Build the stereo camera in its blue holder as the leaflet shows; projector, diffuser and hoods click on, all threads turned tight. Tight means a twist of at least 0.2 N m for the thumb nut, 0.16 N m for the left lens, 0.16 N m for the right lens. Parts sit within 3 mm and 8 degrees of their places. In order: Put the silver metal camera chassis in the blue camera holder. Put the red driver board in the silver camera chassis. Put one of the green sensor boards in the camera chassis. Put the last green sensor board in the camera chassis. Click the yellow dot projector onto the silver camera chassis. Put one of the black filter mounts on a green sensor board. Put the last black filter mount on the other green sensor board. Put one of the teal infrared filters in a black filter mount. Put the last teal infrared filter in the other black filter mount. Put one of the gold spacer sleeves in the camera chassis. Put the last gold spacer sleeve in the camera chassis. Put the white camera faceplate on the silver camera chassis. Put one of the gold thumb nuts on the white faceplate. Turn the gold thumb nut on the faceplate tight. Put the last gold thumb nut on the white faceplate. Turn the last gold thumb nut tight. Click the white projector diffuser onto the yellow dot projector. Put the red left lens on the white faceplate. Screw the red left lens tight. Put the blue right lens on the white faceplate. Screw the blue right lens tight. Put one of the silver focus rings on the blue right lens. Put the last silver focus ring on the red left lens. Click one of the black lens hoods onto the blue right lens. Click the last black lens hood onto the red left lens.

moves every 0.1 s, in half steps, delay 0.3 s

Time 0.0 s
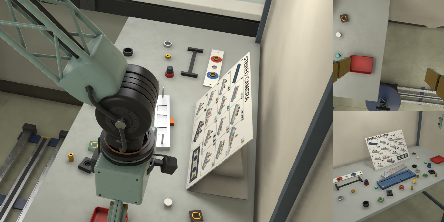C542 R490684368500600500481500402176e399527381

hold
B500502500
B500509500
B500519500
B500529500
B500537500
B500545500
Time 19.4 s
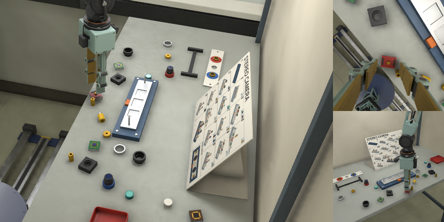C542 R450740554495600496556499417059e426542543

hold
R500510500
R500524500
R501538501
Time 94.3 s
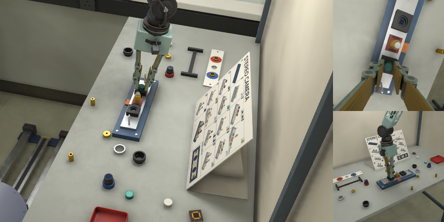C542 R493738555486599500401486502023e444556533

R493502501499500479500
R493504501498500480500
R496502498499498487500
R500502500
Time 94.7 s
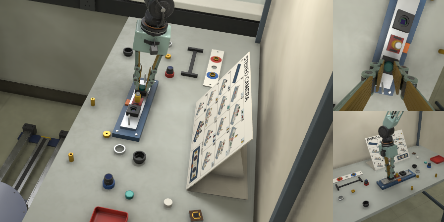C542 R494739555491600501400491502023e442555534

R500502500499500501500
hold
hold
R500502500501500499511
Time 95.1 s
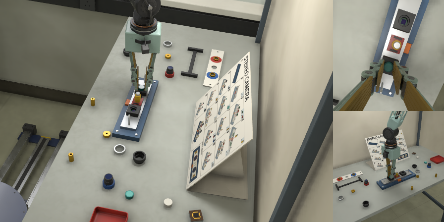C542 R493739555501600500400501502023e439551535

hold
hold
hold
hold
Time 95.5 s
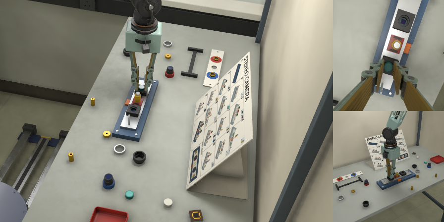C542 R493739555500600500400500502023e439551535

hold
hold
R499488499500500500507
R499474496
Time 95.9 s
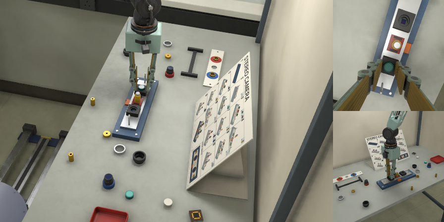C542 R493739555500600500400500502035e439552535

R498456474
R499448449
R499456419
R496472401
R496490389
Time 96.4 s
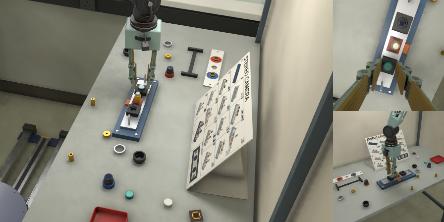C542 R492736554501600500400501502038e436548533

R496496387
R496500387
R496500387
R495500388
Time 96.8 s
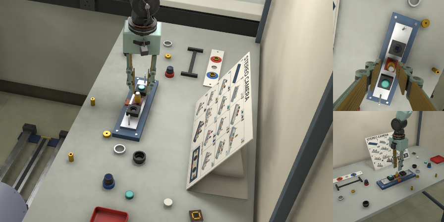C542 R492728534501600501400501502042e433541519

R495500388
R496500387496500501500
R496500387
R496502387
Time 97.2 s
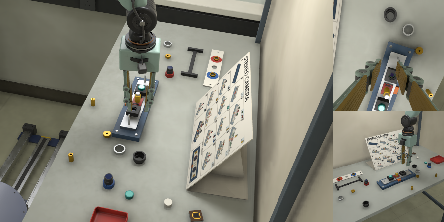C542 R491728510501600502400501502042e434540503

R495502388
R495500388
R498500388
R498502388
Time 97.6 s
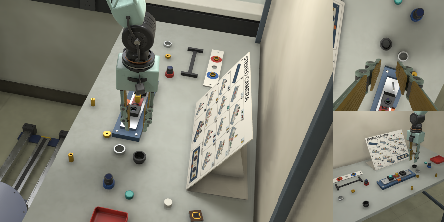C542 R491728487500600502400500502042e434539488

R496508387
R495522391
R497540399
R499556425
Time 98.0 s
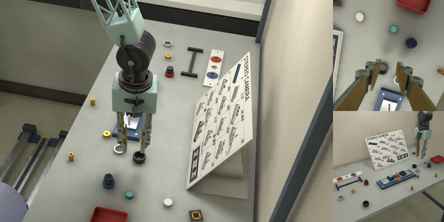C542 R490728464500600502400500502042e433540473

R501562450
R500552476
R499536490
R500516500
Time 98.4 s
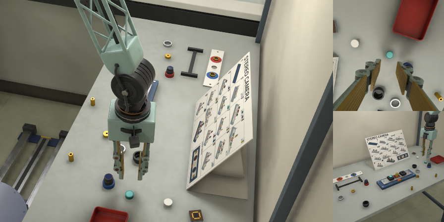C542 R489735444500600502400500502042e436546458

hold
hold
hold
R499510501
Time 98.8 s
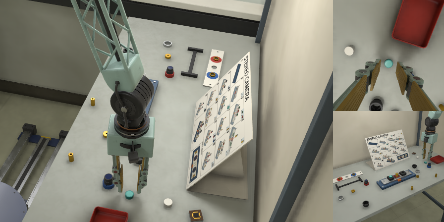C542 R489743440500600501400500502042e441552455

R497520500500498500500
R497532500
R500534500500500500500
R500528500
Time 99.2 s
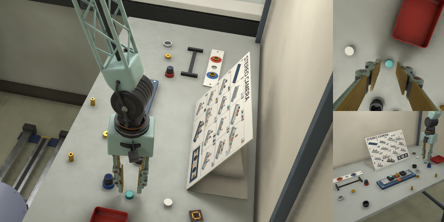C542 R489743441500600500400500502042e441552456

R500520500
hold
hold
hold
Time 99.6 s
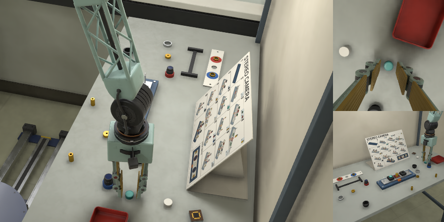C542 R489750441500600500400500501042e445556455

R500500500500500500460
R500500500500500500460
R500500500500500500460
R500500500500500500466
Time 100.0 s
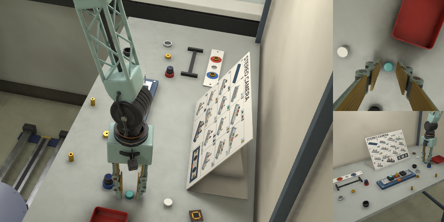C542 R489751441500600500400500501042e445557454

hold
hold
hold
hold
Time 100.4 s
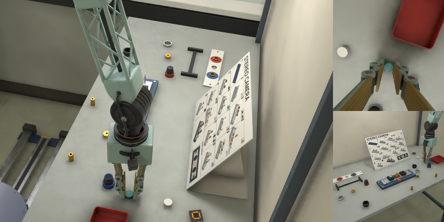C542 R489751441500600500400500501024e445557454

R500488500
R501472501
R501442507500500503500
R499422517
R498410537500500506500
R500416559501500507500
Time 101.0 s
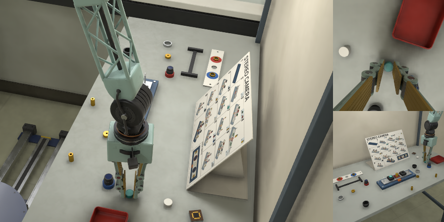C542 R489748441500600500400500501023e444555455

R502438585
R500460600501500507500
R500482609501500507500
R500494612
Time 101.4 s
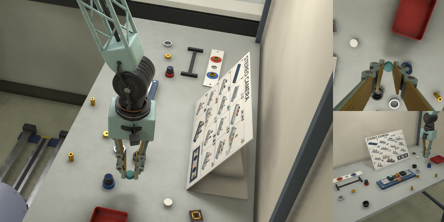C542 R489731448498600499400498501023e435543463

R501502613503500506500
R500502615505500506500
R500502615505500506500
R500502615504500504500
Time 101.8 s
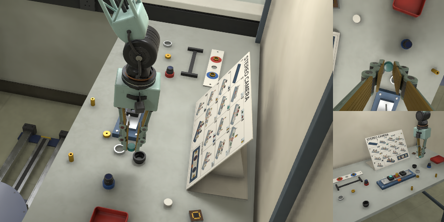C542 R489725469494600498400494502023e433539478

R500502615504500504500
R500504615504500504500
R500510615505500506500
R500518609505500506500
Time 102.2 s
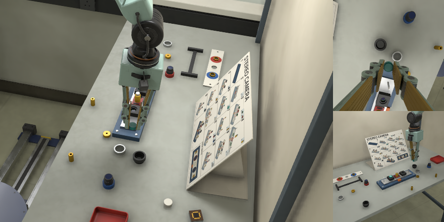C542 R488725492491600498400491502023e435540493

R499530591504500504500
R499540569
R500540541504500502500
R501530518
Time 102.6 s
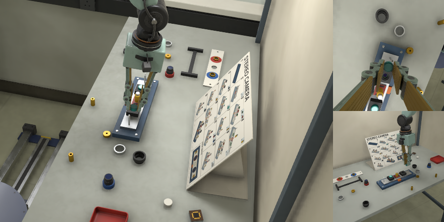C542 R488727513488599498401488502023e437543508

R500518503
hold
R500500500
hold
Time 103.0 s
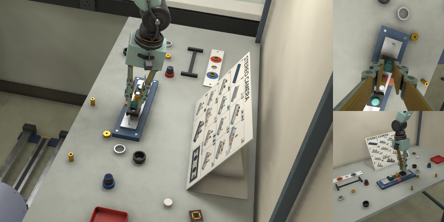C542 R488734525485599499401485501023e442549515

hold
hold
R499506501
R494512503
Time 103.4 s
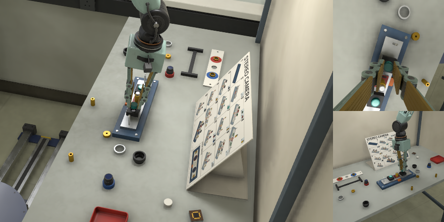C542 R488735525486599500401486501023e442549514

R496514501
R499510501
R500508500
R500506500
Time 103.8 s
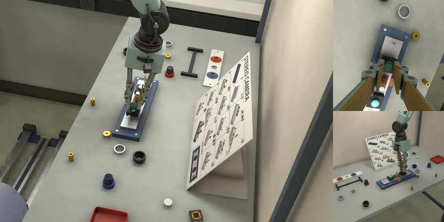C542 R487736525486599500401486501023e443550515

R503504500
hold
R506502500
hold
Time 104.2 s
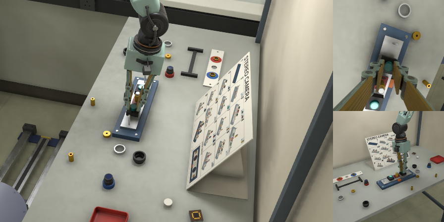C542 R487738526486599500401486501023e444551515

R500502500500500492500
R494502500499500484500
R492502500499500479500
R494504500498500480500
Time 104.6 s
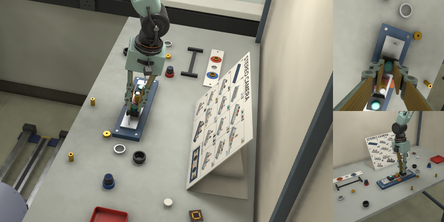C542 R488738526486599500401486501023e444551515

R494502500499500487500
R500502500500500497500
R500502500
hold
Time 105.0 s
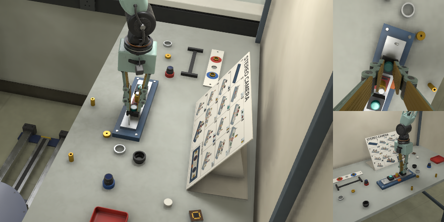C542 R487739525499600500400499501023e440547516

hold
hold
R500502500500500500511
hold
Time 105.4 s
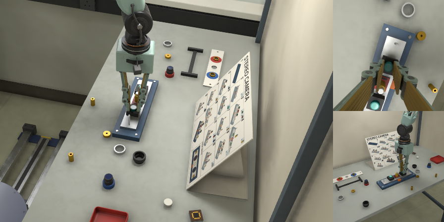C542 R487739526499600500400499501023e440547516

hold
hold
hold
hold
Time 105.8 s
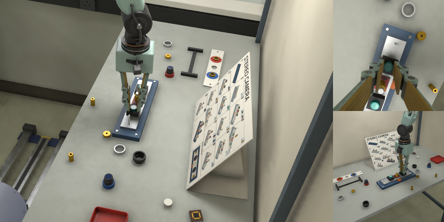C542 R487739526500600500400500501025e440547516

R500490500
R496478501500500500497
R478464509497500500500
R458458520494500500500
R434464531492500500500
